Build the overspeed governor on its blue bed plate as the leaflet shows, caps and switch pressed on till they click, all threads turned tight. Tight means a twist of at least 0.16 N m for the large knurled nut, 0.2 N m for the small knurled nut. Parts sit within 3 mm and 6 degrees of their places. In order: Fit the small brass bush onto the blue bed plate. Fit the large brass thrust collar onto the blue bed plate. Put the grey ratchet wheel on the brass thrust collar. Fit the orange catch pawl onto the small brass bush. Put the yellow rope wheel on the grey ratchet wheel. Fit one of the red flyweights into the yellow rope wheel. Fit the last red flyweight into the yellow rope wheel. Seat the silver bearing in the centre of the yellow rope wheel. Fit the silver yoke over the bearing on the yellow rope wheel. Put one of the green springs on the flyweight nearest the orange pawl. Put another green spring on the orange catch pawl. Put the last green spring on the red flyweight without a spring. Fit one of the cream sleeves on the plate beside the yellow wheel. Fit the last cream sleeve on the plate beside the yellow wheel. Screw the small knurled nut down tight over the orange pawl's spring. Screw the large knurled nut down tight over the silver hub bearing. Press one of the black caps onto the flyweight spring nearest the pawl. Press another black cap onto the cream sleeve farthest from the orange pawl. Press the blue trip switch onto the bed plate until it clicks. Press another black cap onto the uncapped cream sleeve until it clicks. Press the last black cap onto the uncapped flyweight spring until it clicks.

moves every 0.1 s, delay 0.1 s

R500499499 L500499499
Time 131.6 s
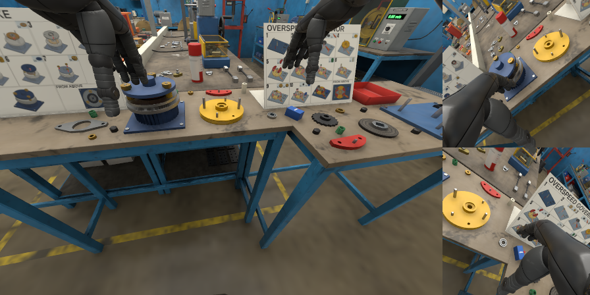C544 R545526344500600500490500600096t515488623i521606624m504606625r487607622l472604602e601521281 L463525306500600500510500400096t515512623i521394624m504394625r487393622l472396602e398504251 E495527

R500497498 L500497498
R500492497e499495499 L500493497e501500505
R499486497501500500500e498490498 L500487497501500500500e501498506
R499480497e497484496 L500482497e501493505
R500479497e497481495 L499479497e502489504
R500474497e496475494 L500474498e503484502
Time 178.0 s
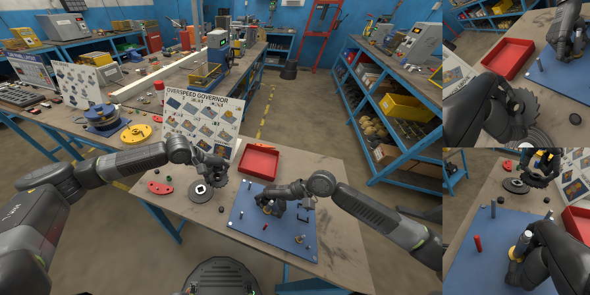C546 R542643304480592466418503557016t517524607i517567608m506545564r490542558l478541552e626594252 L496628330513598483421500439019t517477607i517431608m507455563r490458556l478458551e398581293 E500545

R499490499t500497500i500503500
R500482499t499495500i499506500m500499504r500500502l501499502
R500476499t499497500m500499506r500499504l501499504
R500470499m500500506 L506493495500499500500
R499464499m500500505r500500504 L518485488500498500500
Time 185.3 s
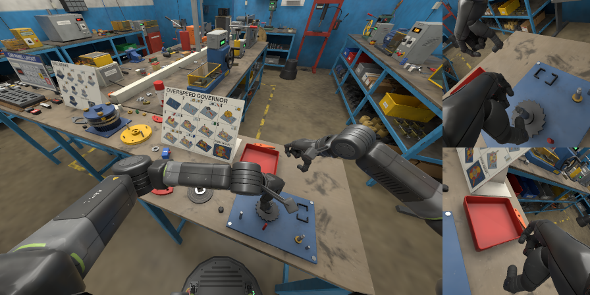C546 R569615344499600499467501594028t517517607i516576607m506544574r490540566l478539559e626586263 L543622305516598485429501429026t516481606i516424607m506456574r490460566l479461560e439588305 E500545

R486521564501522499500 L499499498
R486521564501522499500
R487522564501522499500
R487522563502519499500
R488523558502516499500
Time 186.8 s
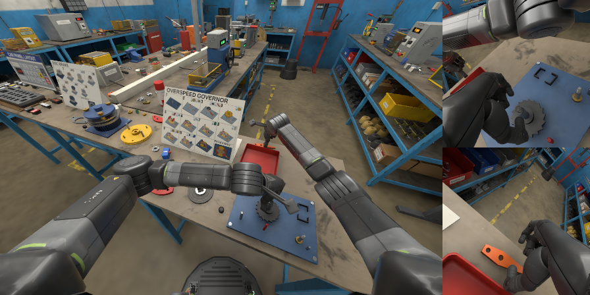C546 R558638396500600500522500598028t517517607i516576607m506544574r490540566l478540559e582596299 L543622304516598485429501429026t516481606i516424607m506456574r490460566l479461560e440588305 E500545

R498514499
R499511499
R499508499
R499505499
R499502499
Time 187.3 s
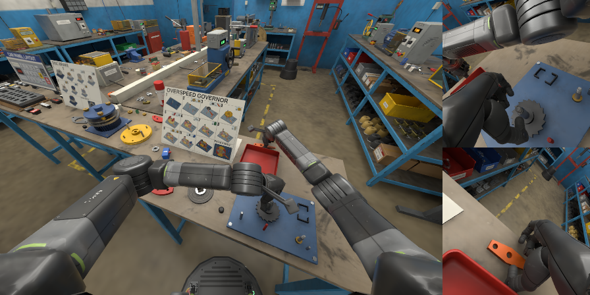C546 R557646396500600500522500598028t516517607i516576607m506544574r490540566l478540559e581598298 L543622304516598485429501429026t516481606i516424607m506456574r490460566l479461560e440588305 E500545

hold
hold
Rt501503500i500497500
Rt501506500i500495501
hold
Rt501499500i501495500
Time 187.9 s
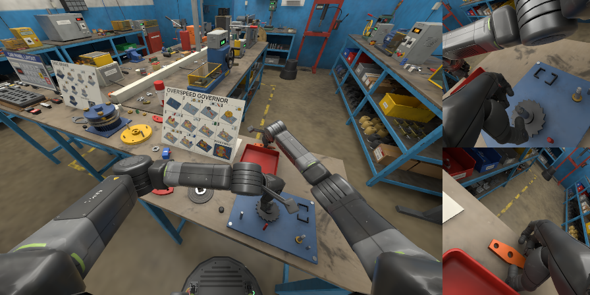C546 R557646396500600501522499598025t516519607i516574607m506544574r490540566l478540559e580598298 L543622304516598485429501429026t516481606i516424607m506456574r490460566l479461560e440588305 E500545

Rt500497500i500495500
R499501498t500499500i500499500
R499501498t500504499i500497499m500500498r500500498l501500499
Rt501508499i501494498m500500497r500500497l501500497
Rt501508498i501493498m500500497
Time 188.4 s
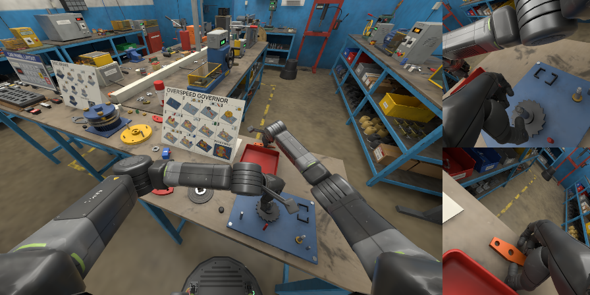C546 R557646396500600501522499597020t516521606i517569607m506544574r490540565l478539559e580598298 L543622304516598485429501429026t516481606i516424607m506456574r490460566l479461560e440588305 E500545

Rt501507499i501494499m500500497r500500497l501500497
Rt501506499i501495499m500500497r500500497l500500498
Rm500500497l500500498
Rm500500497r500500497l500500498
Rt500503500i500497500m500500497l500501498
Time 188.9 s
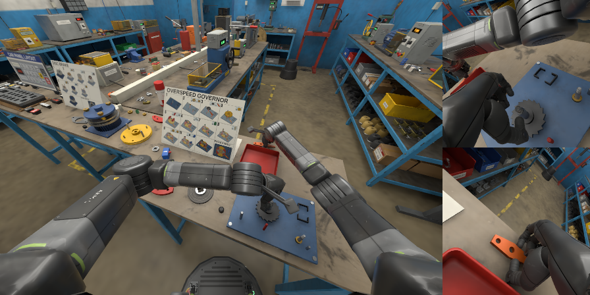C546 R557647396500600501522499598010t517528605i518563606m506544568r490540561l479540555e580598298 L543622304516598485429501429026t516481606i516424607m506456574r490460566l479461560e440588305 E500545

Rt500501500i500498500m500500497r500501498l500501498
Rt500499500m500501498
Ri500499500m500500501r499502500l500500501
Rt500499500m500500503r499501502
Rm500500501r500500501l500500501
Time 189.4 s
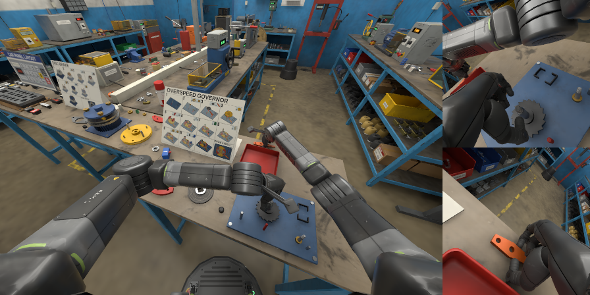C546 R557646396500600501522499598011t517528606i518564607m506544566r490542558l478541553e580598298 L543622304516598485429501429026t516481606i516424607m506456574r490460566l479461560e440588305 E500545

R499499498t500501500i500500501m500500498r501499499l500500499
Rt500499500i500501500m500500498r501499499
Ri500502500
R499497499i500501500
R499492499t500499500i500502500e504495502
R499487499t499495500i499507500m500500502r500500501l500500501
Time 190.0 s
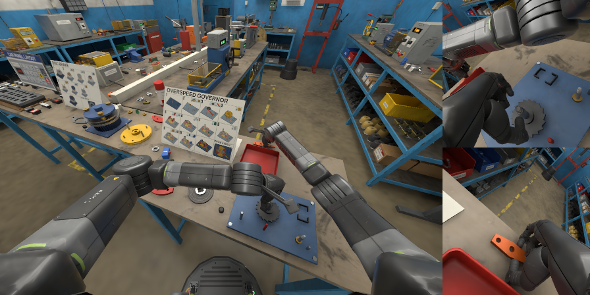C546 R557646396500600500522500598013t517527606i518565607m506544565r491541559l478540553e581598298 L543622304516598485429501429026t516481606i516424607m506456574r490460566l479461560e440588305 E500545

R500482498i499507500m500499505r499500502l500500503
R499485497t500496501m500500506
R498491498m500500506r500500502l500500503
Ri500500501r500500502
R499498499m500500503r500500502
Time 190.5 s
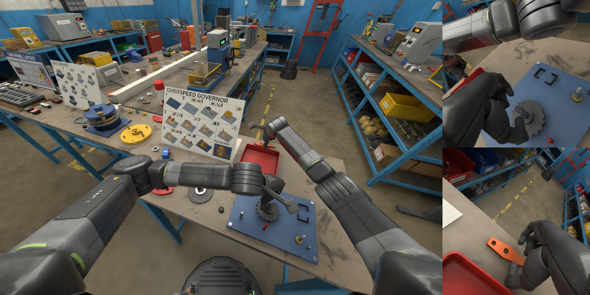C546 R557641395500600501522499597021t517521606i517573607m506543571r490541561l478540556e583596298 L543622304516598485429501429026t516481606i516424607m506456574r490460566l479461560e440588305 E500545

Rr500500502l500500502
R499499499r500500502
R499503500r500500502
R498508500500501500500r500500502l501499501
R498510500r500500502l501499501
R498509499500501500500
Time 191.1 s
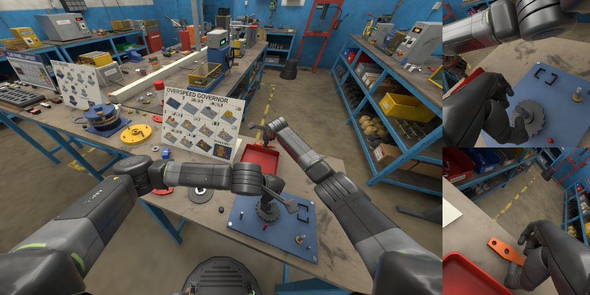C546 R557642396500600500523500597022t517521607i517572608m506543574r490540565l478540559e582596298 L543622304516598485429501429026t516481606i516424607m506456574r490460566l479461560e440588305 E500545

R499507499
R500505499t500503500i500497500
R500503499t500505500i500495500
Ri500495500
R499501499t500503500i500495500
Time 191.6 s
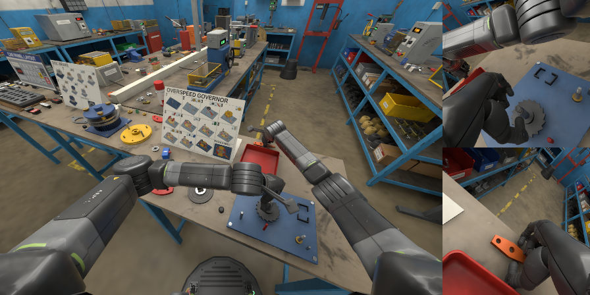C546 R557646396500600500523500597018t517524607i517570608m506543574r490540566l479539559e581597298 L543622304516598485429501429026t516481606i516424607m506456574r490460566l479461560e440588305 E500545

Ri500495500
Rt500502500i500495500
Rt501503500i501495500
Ri500501500
Rt500501499i500498499m500500499
Rt500504498i500495498m500500497r500500497l500500498
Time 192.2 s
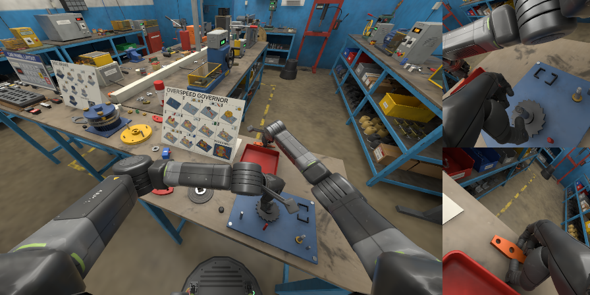C546 R557646396500600501524500597011t517528606i518564607m506544574r490540566l479539559e581597298 L543622304516598485429501429026t516481606i516424607m506456574r490460566l479461560e440588305 E500545

Rt500506497i501492497l501500497
Rm500500497r500500497
R499497498t501507498i502492498m500500497r500500497l501501498
R499491498m500500497r500500497l500500498
R499483499500499500500t500505498i501493497m500500497r500500497l500500498
R499475500500496500500t500503498i500495497m500500497r500500497l500500498
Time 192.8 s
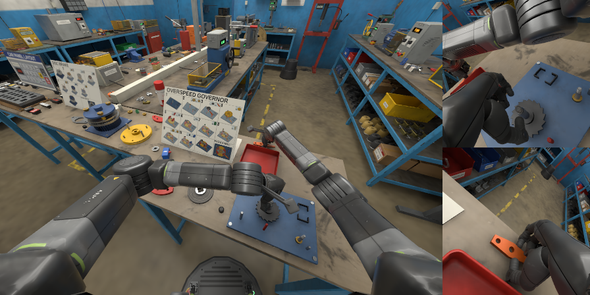C546 R557646396500600500524500597010t517529607i519564608m506544569r490540561l479540556e581597298 L543622304516598485429501429026t516481606i516424607m506456574r490460566l479461560e440588305 E500545

R500468499500492500500t500502499i500496498m500500497l500501498
R500463497500489500500t500503498i501495498m500500497r500501498l500501498
R506459492500485500500i501494498m500501498l500501498
R514461482500481500500t500504498i501493497m500501498r499501499
R526470470500476500500t500505498r499501499l500501499
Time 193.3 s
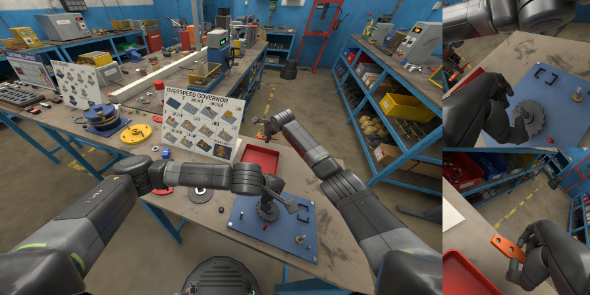C546 R558630395500600500509500600010t518529607i518564608m506544564r490541558l479541552e587593298 L543622304516598485429501429026t516481606i516424607m506456574r490460566l479461560e440588305 E500545

R536482458499471500500t500506497i502492496
R539493449499466500500i502491496r500501499
R535497441500462500500r500501499e552493453
R525499435500459501500
R514498432499458501500r500501499
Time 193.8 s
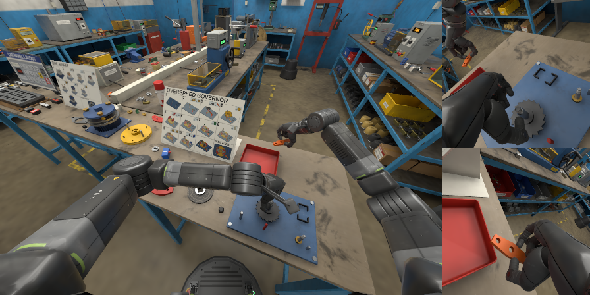C546 R574622374501600501458500591010t518529607i518564608m506545563r490542556l478542551e611591282 L543622304516598485429501429026t516481606i516424607m506456574r490460566l479461560e440588305 E500545

R505499432499458501500
R501499433499458500500
R501500432499458500500
R501499432498458500500
R500499430498457501500
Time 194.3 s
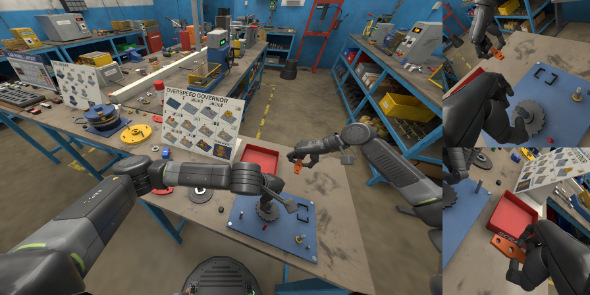C546 R579622341501600501408500540010t518529607i518564608m506545563r490543556l478542551e626586262 L543622304516598485429501429026t516481606i516424607m506456574r490460566l479461560e440588305 E500545

R499499429498458501500
R493499429499460500500
R483500429499461500500
R470500433498463500500
R460501438498467500500
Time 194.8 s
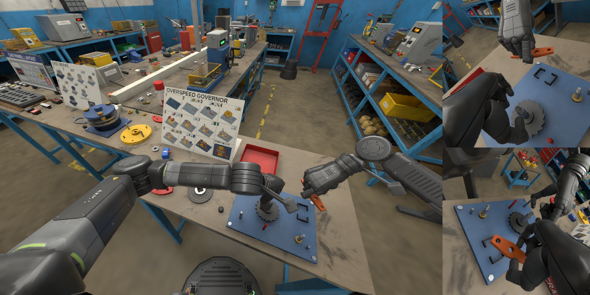C546 R577622307500600501405501470010t518529607i518564608m506545563r490543556l478542551e633577249 L543622305516598485429501429026t516481606i516424607m506456574r490460566l479461560e439588306 E500545

R460506449499474500500
R468514463499481500500
R480515478499488500500
R491508490
hold
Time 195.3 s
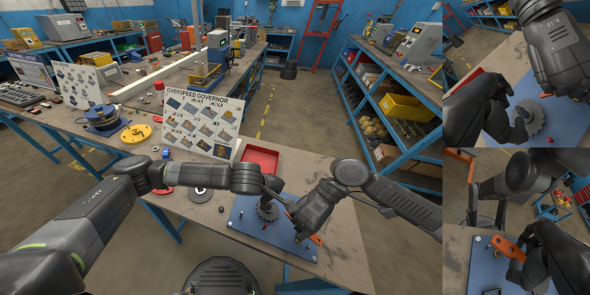C546 R562627284501600500425501434010t518529607i518564608m506545563r490543556l478542551e631583250 L543622305516598485429501429026t516481606i516424607m506456574r490460566l479461560e440588306 E500545

hold
hold
R497499500500501502500
R496501500501501503500
R497504500
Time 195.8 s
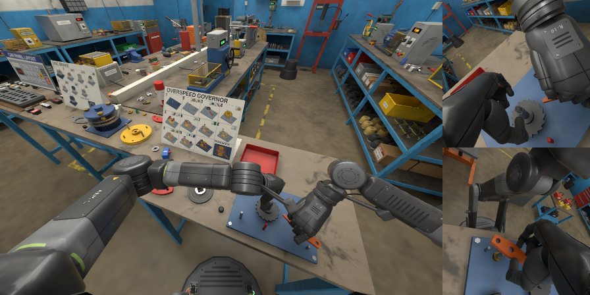C546 R561628283499600500425499434010t518529607i518564608m506545563r490543556l478542551e631583250 L543622305516598485429501429026t516481606i516424607m506456574r490460566l479461560e440588306 E500545

R499506500
R499506500
R499505500
R499506499501500500500
R499508499
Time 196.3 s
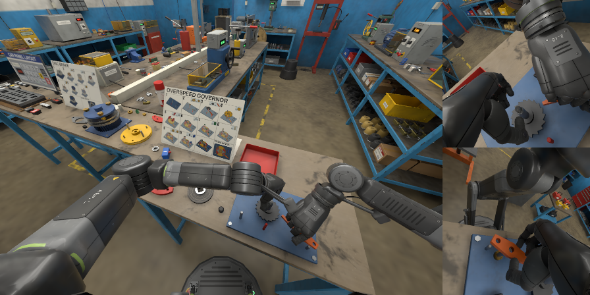C546 R561631284498600501425499434010t518529607i518564608m506545563r490543556l478542551e631584249 L543622305516598485429501429026t516481606i516424607m506456574r490460566l479461560e440588306 E500545

R499510499
R498511500
R499512499
R499513499
R499511499
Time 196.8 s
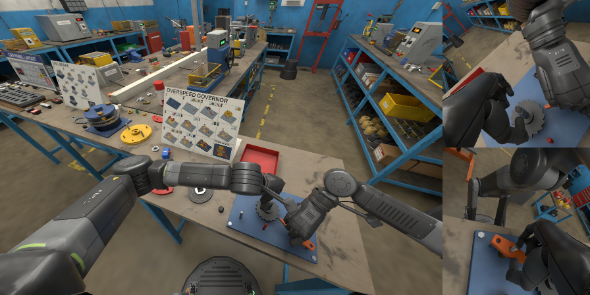C546 R561637283497600502425499434010t517529607i518563608m506545563r490543556l478542551e631586248 L543622305516598485429501429026t516481606i516424607m506456574r490460566l479461560e440588306 E500545

R498509500
R499506500
R499504499
hold
hold
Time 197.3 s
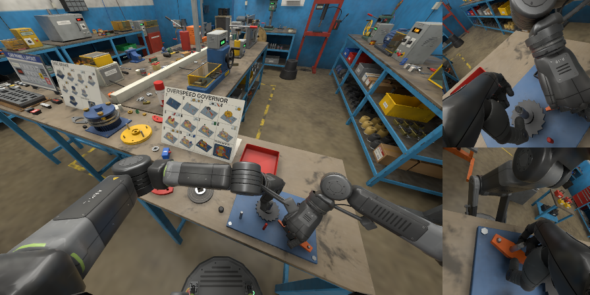C546 R561641284497600502425499434010t517529607i518563608m506545563r490543556l478542551e630587247 L543622305516598485429501429026t516481606i516424607m506456574r490460566l479461560e440588306 E500545

Rt500504498i501493497 L489492501501500500500
R499499499t500502499i500498499 L477486502502499501500
Rt500499500i500501500 L464485504503498502500
R498498500t500498500i500501500 L460490504503497503500
R498494500t500497500i500502500 L465500503502498503500
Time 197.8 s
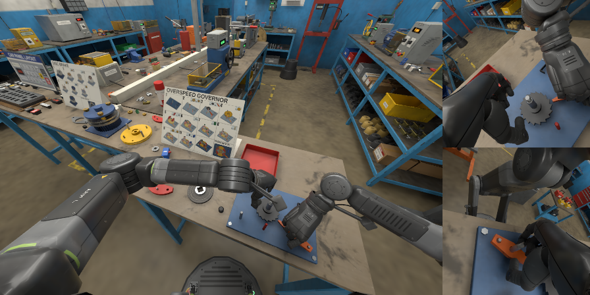C546 R561641283497600502425499434011t517528607i518565608m506545563r490543556l478542551e630587247 L533618306514598489431502428026t516481606i516424607m506456574r490460566l479461560e433586306 E500545

R499488499t500497500i500502500 L478509501501499502500
R500482499t499495500i499506500m500500502r500499501l500499501 L489509500
R500478500t499497500m500499505r500499502l500500503
R500472501m500498507r500498506l501498505
R499468500m500499507r500499504l500499503
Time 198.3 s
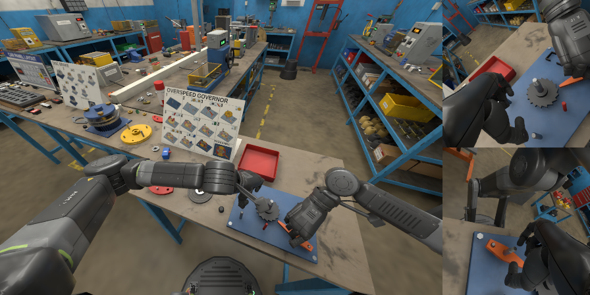C546 R561633283497600502425499434019t516523607i517571608m506544567r490542558l478541553e631585248 L525620306512599490432501427026t516481606i516424607m506456574r490460566l479461560e424586304 E500545

R499467500m500500505l501498504
R499471500m500501503r500498503
R499481500m500501502r500498503l501499503 L499500500
Rr500499503
Rm500500501
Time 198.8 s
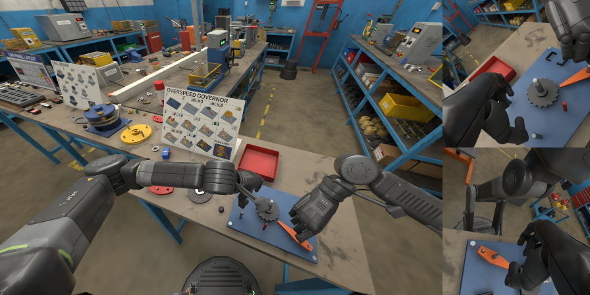C546 R561621284498600502425499434020t516523607i517571608m506544574r490539564l479539558e632580250 L525620307512599490432501427026t516481606i516424607m506456574r490460566l479461560e425586304 E500545

Rr500501501l500500501
Rr500501501
Rr500501501
hold
R498499500r500500501
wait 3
B500502497
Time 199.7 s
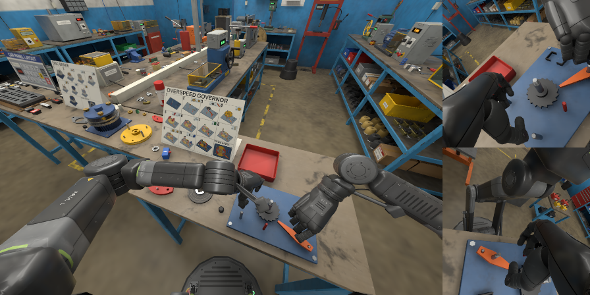C546 R561621284498600502425499434019t516523607i517571608m506544574r490540566l479539560e632581250 L525620306512599490432501427026t516481606i516424607m506456574r490460566l479461560e425586304 E500545

B498507489
B497514477
R497498499 B495522465
L496498498 B494529453
B493535443
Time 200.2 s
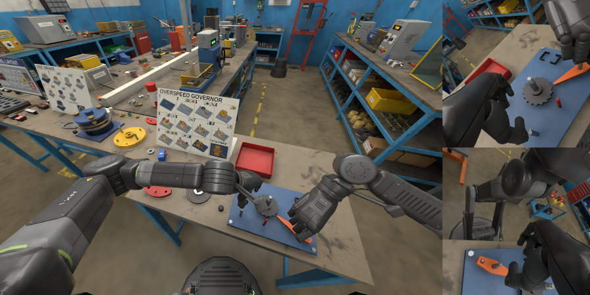C546 R560621284497600502425499434019t516523607i517571608m506544574r490540566l479539560e632581253 L524620306512599490432501427026t516481606i516424607m506456574r490460566l479461560e423586303 E500545

B492540435
B492544427
B492547423
B491549420
B491550420
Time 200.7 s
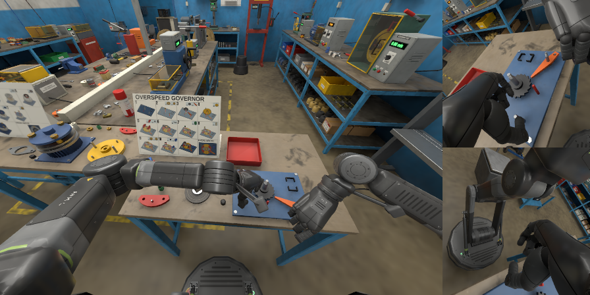C546 R560621284497600502425499434019t516523607i517571608m506544574r490540566l479539560e633581255 L525620307512599490432501427026t516481606i516424607m506456574r490460566l479461560e424586303 E500545

B491549421
B492547424
B492544428
B493539436
B493534445
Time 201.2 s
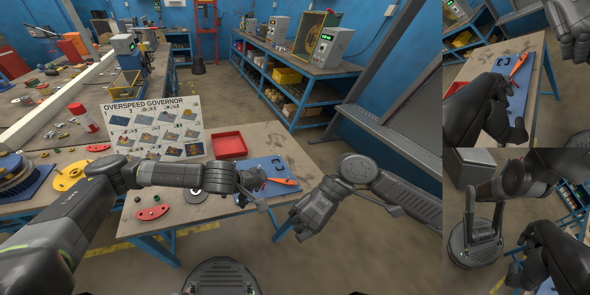C546 R561620284498600502425499434019t516523607i517571608m506544574r490540566l479539560e634581254 L526620307512599490432501427026t516481606i516424607m506456574r490460566l479461560e425586303 E500545

B494528455
B495520466
B497512479
B499505490
hold
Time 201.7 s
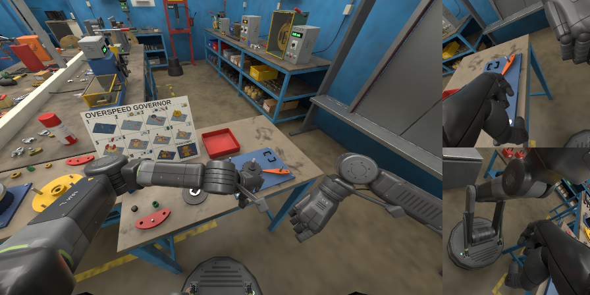C546 R561620284498600502425500434019t516523607i517571608m506544574r490540566l479539560e634581251 L526620307512599490432501427026t516481606i516424607m506456574r490460566l479461560e426586304 E500545

hold
hold
hold
hold
hold
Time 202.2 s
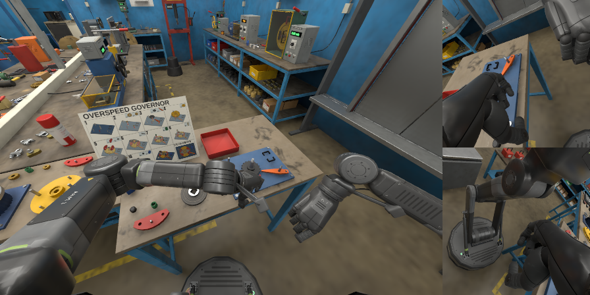C546 R561621284497600502425499434019t516523607i517571608m506544574r490540566l479539560e632581250 L525620307512599490432501427026t516481606i516424607m506456574r490460566l479461560e424586304 E500545

hold
hold
hold
Lt501502504i500497506m500500504
Lt502509513i501488515m499497522
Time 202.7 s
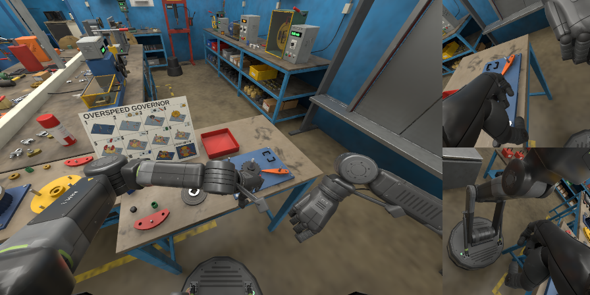C546 R561621284497600502425499434019t516523607i517571608m506544574r490540566l479539560e632581250 L525620306512599490432501427026t516482606i516424608m506456574r490460566l479461560e424586304 E500545

Lt502520516i503478516m499475542
Lt498525512i505477509m500451543
Lt499520504i505485502m501443526
Lt498511500i505494500m501464508
Li503498500m501482501
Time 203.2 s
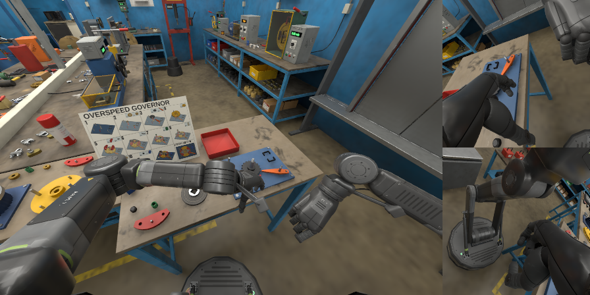C546 R561621284498600502425499434019t516523607i517571608m506544574r490540566l479539560e632581250 L525620307512599490432501427095t516509624i521395624m506404626r490460566l479461560e424586304 E500545

hold
L498499500t499499500i500501500m500501500
L486495501500499500500t499494501i500506501m500509499
L469489502500498500500t500488501i500511501m500511499
L449489503501496500500t500485501i500514501m500512500
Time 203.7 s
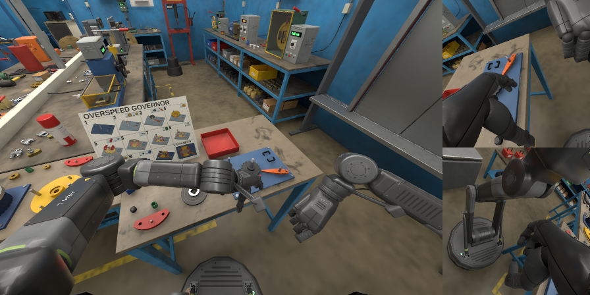C546 R561621284497600502425499434019t516523607i517571608m506544574r490540566l479539560e632581250 L522619307512599490432501426093t515508624i523399625m506401625r490460566l479461560e423586304 E500545

L434493504501494501500t500488500i500512500m500513500
L427498505500493501500t500495500i500510500m500505501e432486466
L426499505500493501500t500495500i500503500m500505500e431482457
L426499505501492502500t500497500i500499500m500501500e435479450
L428499505501491502500t500488500i500502500m500506499r500500499l500500499e442477444
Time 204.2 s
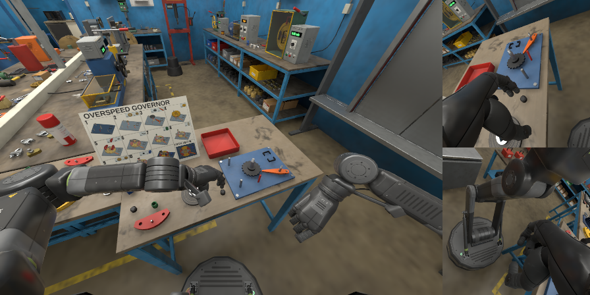C546 R561621284497600502425499434019t516523607i517571608m506544574r490540566l479539560e633581250 L489617309512599493441501419064t515493625i523414626m506414625r490460566l479461560e393580289 E500545

L427499506500490502500t500498500i500502500m500501500r500500501l501500500
L427499505500490502500t500492500i500505500m500505500r500500499l500500499
L427499505501490502500t500504500i500501500m500499501r500500501l500500501
L428499505501490502500m500499500
L427499506500489502500
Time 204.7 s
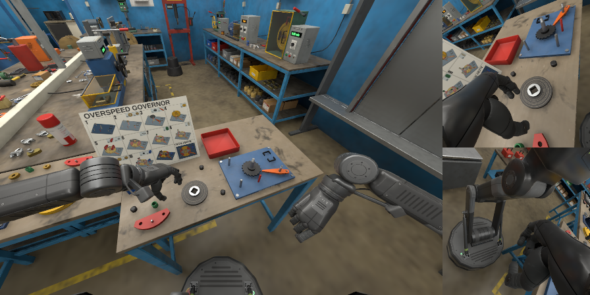C546 R561620284498600502425499434019t516523607i517571608m506544574r490540566l479539560e633580250 L452616311510599497455501411055t515487625i523417626m506417626r490460566l478461560e368566257 E500545

L427499507500489502500
L427499507500489502500
L427499506500489503500
L428498506501489503500
L428499507501489502500e502486469
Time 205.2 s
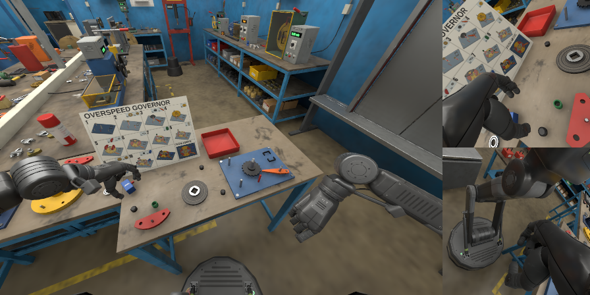C546 R561620284498600502425499434019t516523607i517571608m506544574r490540566l479539560e633581251 L415616314507600499473500404059t515490625i523416626m506416625r490460567l478461560e364552229 E500545

L428499507500490502500
L428499507500490502500
L428499507500490502500
L428499507500490502500
L428499507500491503500
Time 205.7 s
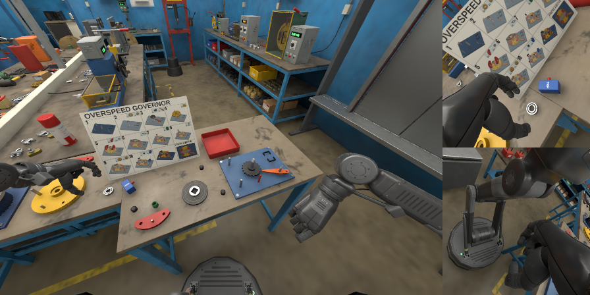C546 R561621284498600502425499434019t516523607i517571608m506544574r490540566l479539560e633581251 L378616316504600500491501400059t515490625i523416626m506416625r490460567l478461560e365547218 E500545

L428499506500492503500
L428499506500492502500
L430500507500493502500
L440507506500495502500
L456515505500496502500
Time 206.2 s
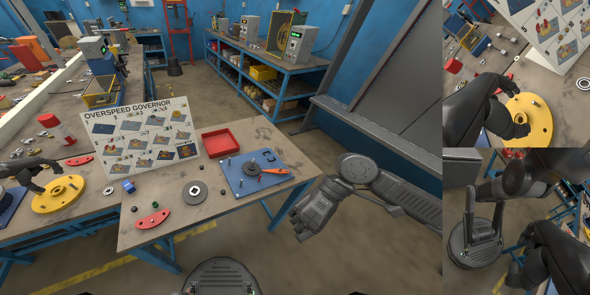C546 R561621284498600502425499434019t516523607i517571608m506544574r490540566l479539560e633581251 L342616318501600500505500400059t515490625i523416626m506416625r490460567l478461560e365549222 E500545

L475514503
L491506502r500500499
hold
hold
hold
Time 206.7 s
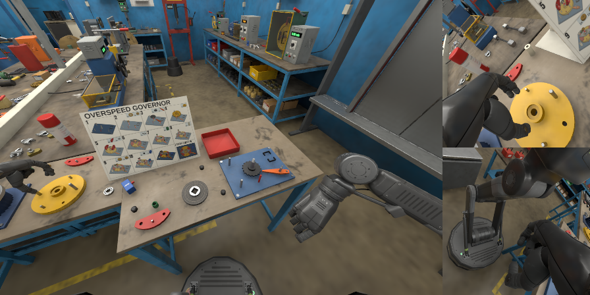C546 R561621284498600502425499434019t516523607i517571608m506544574r490540566l479539560e633581250 L332620319500600500507500400059t515490625i523416626m506416625r490460566l478461560e364552227 E500545

hold
hold
L502499501
L503499501
hold
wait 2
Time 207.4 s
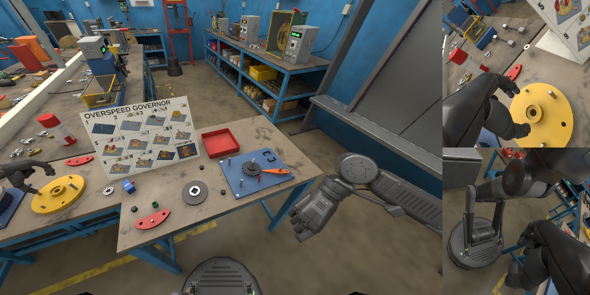C546 R561621284498600502425499434019t516523607i517571608m506544574r490540566l479539560e633581250 L333620319500600500507500400059t515490625i523416626m506416625r490460566l478461560e364552227 E500545

L501512501
L501525501
L501532501499500500500
L501529500
L501523501
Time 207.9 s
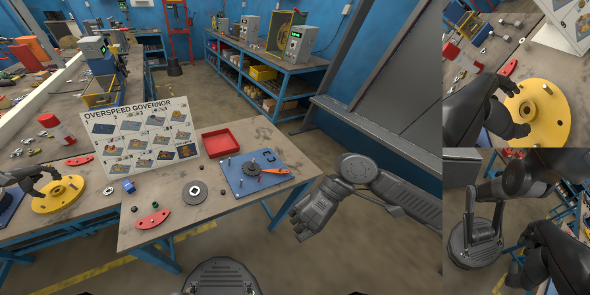C546 R561621284498600502425499434019t516523607i517571608m506544574r490540566l479539560e633581250 L333630319500600500507500400059t515490625i523416626m506416625r490460566l478461560e364553230 E500545

L501517500t500498500i500502500m500503500
L501511500t500496500i500504500m500505500
L502507500t500496500i500505500m500505500
Lt500496500i500505500m500505500
Lt500496500i500505500m500505500
